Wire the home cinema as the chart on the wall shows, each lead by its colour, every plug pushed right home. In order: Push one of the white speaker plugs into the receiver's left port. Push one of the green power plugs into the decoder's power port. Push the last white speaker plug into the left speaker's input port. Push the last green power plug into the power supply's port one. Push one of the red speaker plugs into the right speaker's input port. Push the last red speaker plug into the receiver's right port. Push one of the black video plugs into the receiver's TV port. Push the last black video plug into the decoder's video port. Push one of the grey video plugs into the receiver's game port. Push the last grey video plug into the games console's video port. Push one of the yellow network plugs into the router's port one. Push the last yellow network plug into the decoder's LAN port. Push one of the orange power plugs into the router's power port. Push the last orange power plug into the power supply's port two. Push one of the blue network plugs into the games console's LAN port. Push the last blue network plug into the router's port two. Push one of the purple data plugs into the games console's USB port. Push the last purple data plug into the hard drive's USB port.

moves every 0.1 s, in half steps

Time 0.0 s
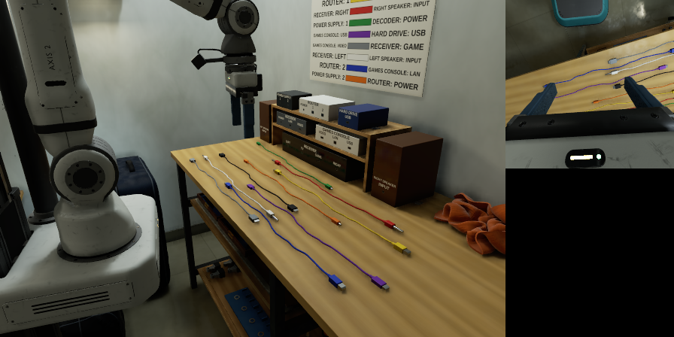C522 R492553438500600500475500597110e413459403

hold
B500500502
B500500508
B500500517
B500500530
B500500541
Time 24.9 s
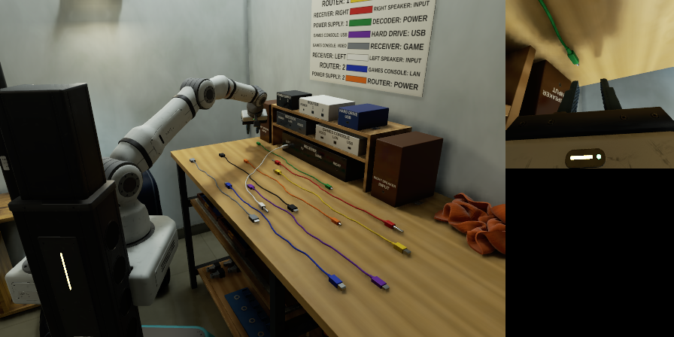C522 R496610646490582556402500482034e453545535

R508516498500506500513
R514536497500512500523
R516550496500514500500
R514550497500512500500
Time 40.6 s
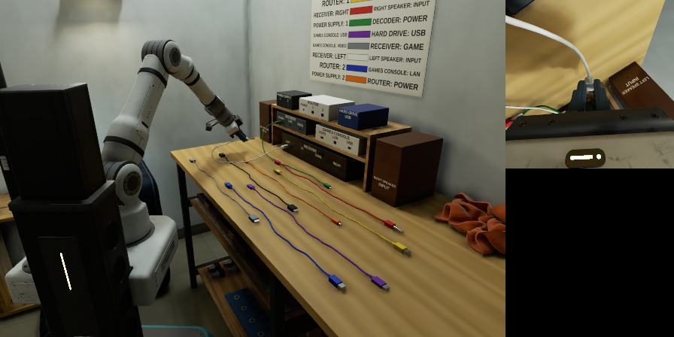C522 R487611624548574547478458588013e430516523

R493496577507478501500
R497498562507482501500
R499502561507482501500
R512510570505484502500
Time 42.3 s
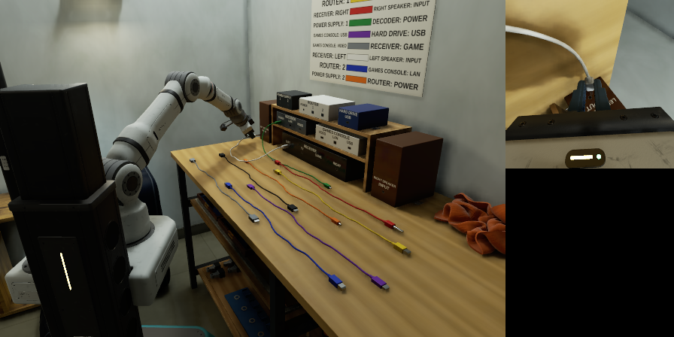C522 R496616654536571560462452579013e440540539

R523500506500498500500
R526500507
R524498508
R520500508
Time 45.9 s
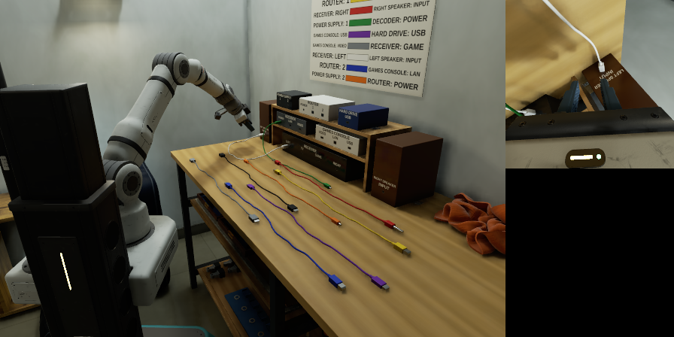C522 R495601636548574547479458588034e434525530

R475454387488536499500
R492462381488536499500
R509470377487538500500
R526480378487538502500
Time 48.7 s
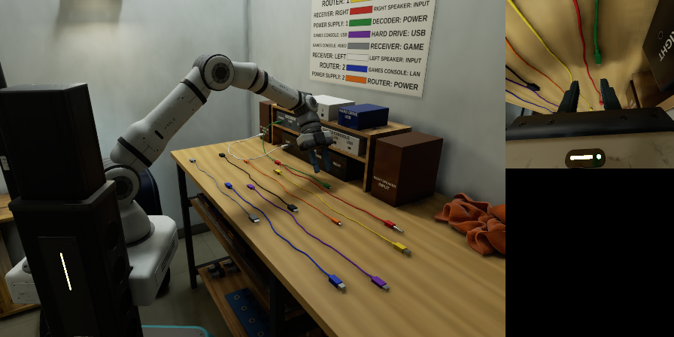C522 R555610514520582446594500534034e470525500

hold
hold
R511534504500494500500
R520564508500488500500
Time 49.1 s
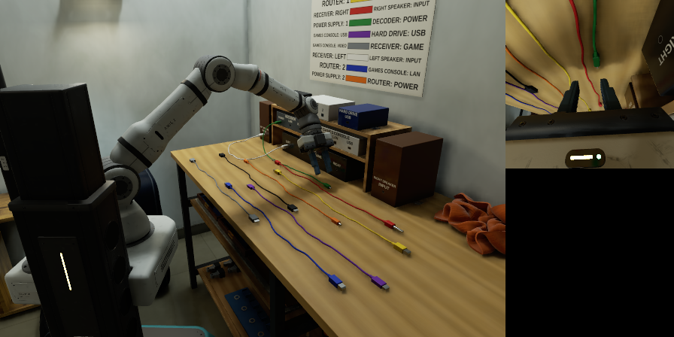C522 R556614515521582447593500536034e471526501

R517568507
R506544504500496500500
R500524500
R500516500
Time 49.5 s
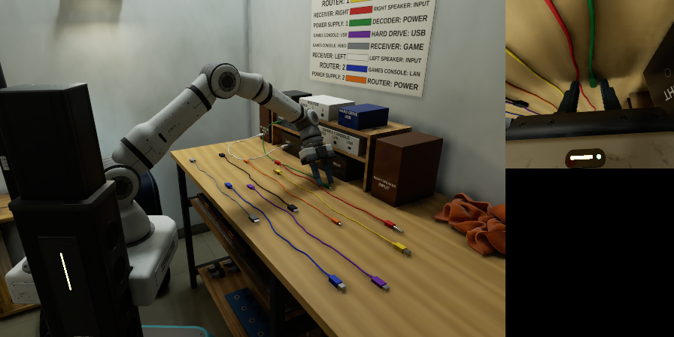C522 R558623515522582447592500539034e474531503

R500506500
hold
R500502500500500500466
hold
hold
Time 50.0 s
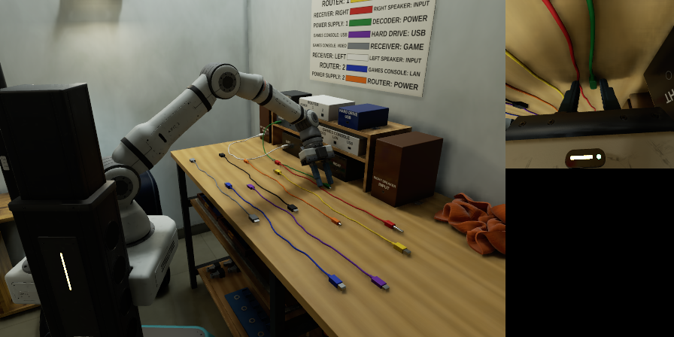C522 R558623515522582447592500539032e474532503

hold
hold
hold
hold
hold
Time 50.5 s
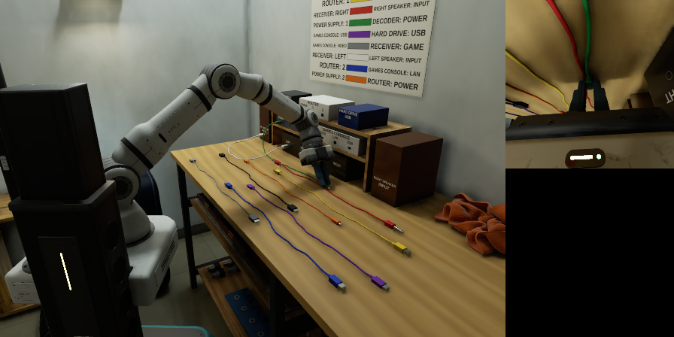C522 R558623515522582447592500539011e474532503

R495478503500498500500
R487452506500496500500
R473422513500486500500
R463412520500476500500
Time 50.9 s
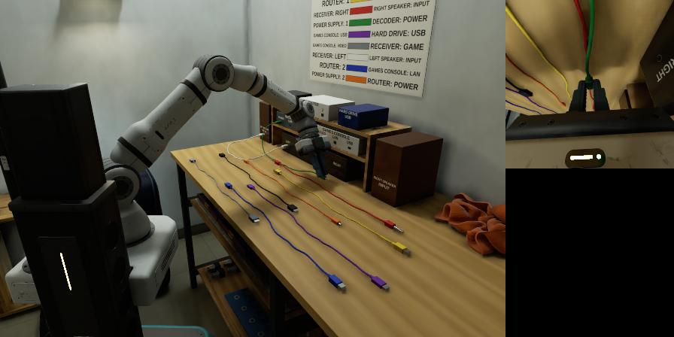C522 R554612517526582449589500545011e470526502

R457408530500466500500
R453416536500462500500
R456428551499460498500
R456438564497460499500
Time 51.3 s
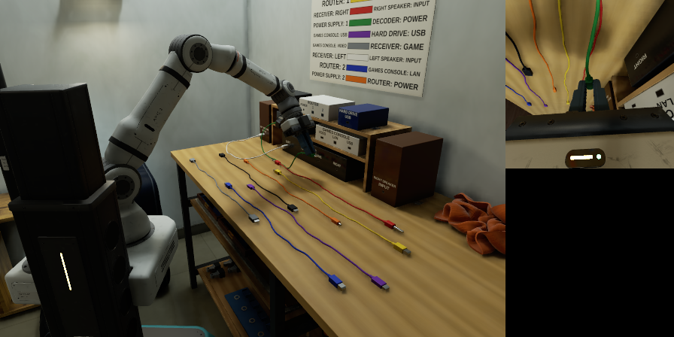C522 R545596526539581457574499567011e456512498

R457452579498462501500
R459460588500462500500
R459464594500460500500
R458466596500460500500
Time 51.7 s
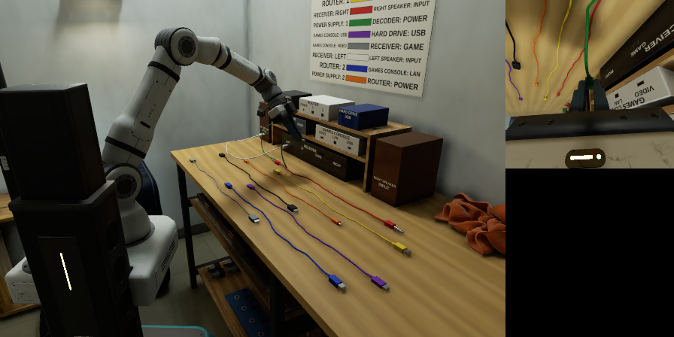C522 R538589542548581467556500583011e447508500

R458466596500460500500
R458466596502460499500
R457466597502460499500
R457466597500460500500
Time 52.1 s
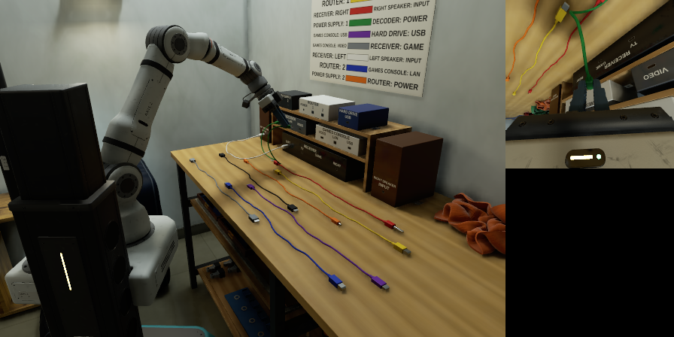C522 R528581564557581484527500596011e440506503

R456466596500460500500
R457464597500460500500
R455464598502460499500
R455466598502460499500
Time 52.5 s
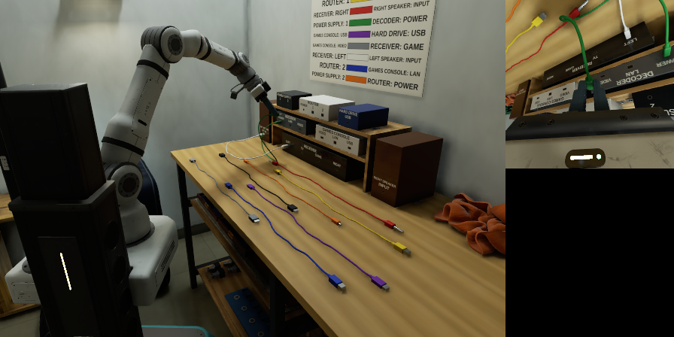C522 R519574584559581501499500600011e435506507

R454466596502460499500
R454466596500460500500
R455468598500458500500
R464472598502460499500
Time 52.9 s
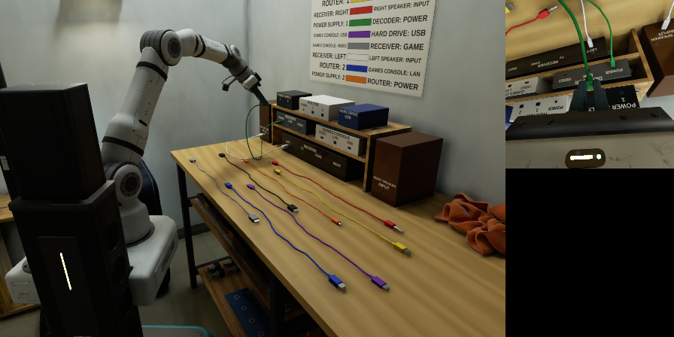C522 R510567604556581517470500595011e433509512

R487488591502466499500
R516510581502476499500
R536526558500486500500
R542526535
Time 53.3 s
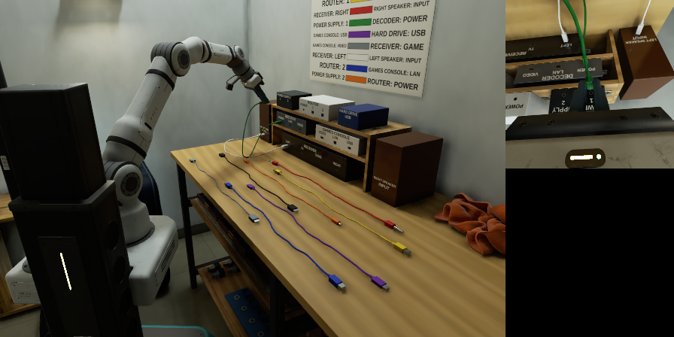C522 R513569619553581525456500590011e437517521

R536516518
R525510510
R514504506
R508500503
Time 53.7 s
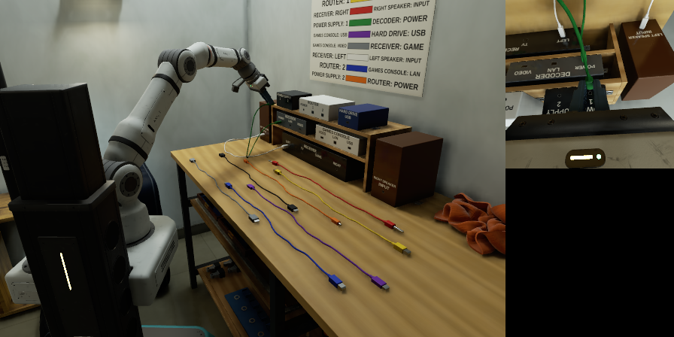C522 R517571621553581526456500590011e441522524

hold
hold
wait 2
R511498504
R523498506
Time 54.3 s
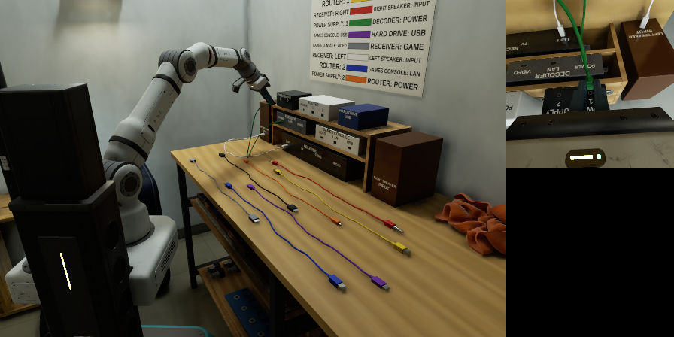C522 R518571621554580526456500590011e441523525

R529500508
R524502508
R521498510
R520500508
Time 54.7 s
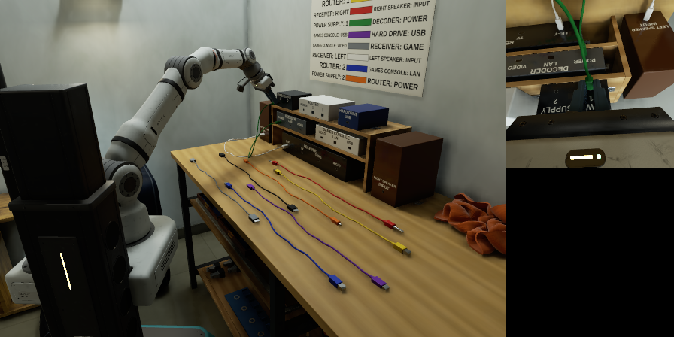C522 R523571623553581525456500590011e445528528

hold
R513498505
hold
hold
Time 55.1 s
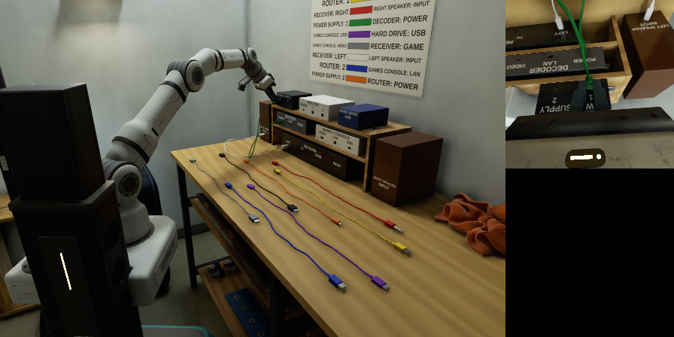C522 R523571623552582525456500590011e446530529

R516500505
R520502508
R520502508
hold
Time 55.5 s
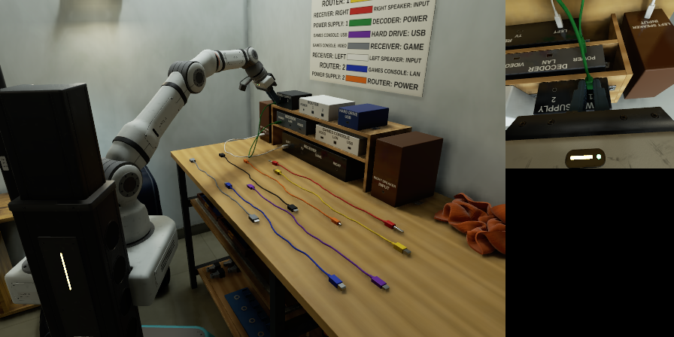C522 R524571624552582525456500590011e446532530

hold
R514502506
R515502508
hold
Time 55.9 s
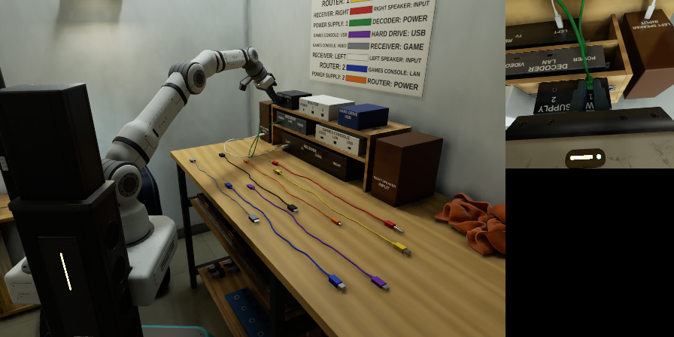C522 R524571624552582525456500590011e447532530

R517502507
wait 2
R506500504
R497500499
R496500497
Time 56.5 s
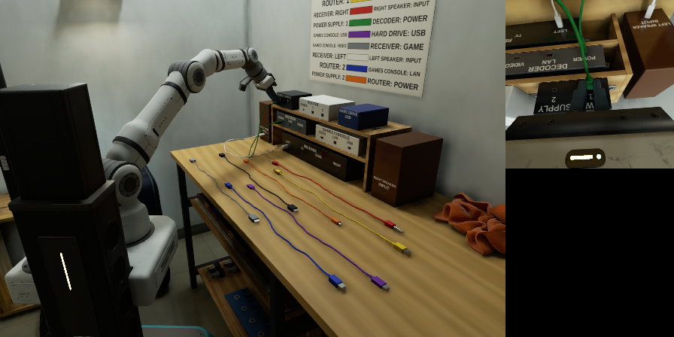C522 R524571624553581525456500590011e446530529

hold
hold
R497500499498500501515
hold
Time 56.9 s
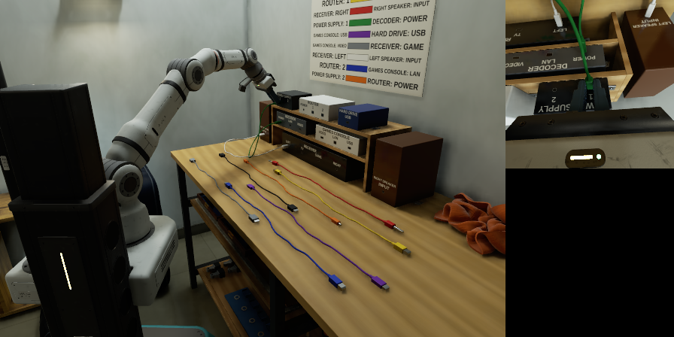C522 R524571624554580526456500590011e445529529

R500500500
hold
hold
hold
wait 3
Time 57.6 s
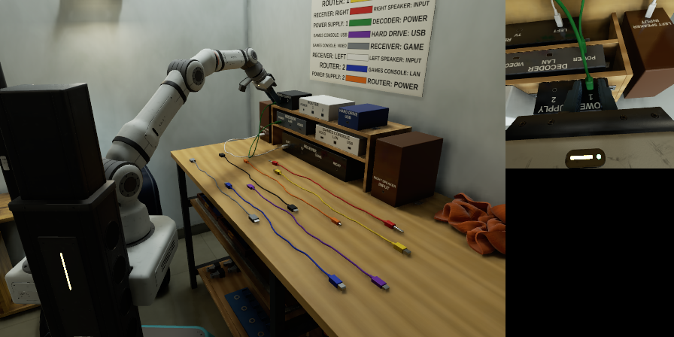C522 R524571624553581526456501590026e446530529

R476468487500502500510
R451438473500508500500
R435424450502518499500
R442442433501526502500
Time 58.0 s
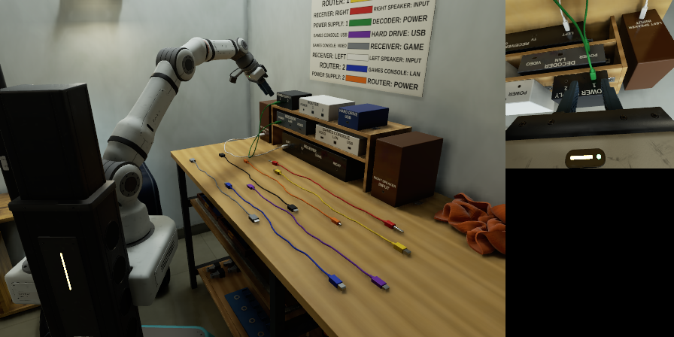C522 R515561617556580522464500593036e440521524

R478474410499530503500
R516498394498532501500
R544520387498530501500
R550526388500528500500
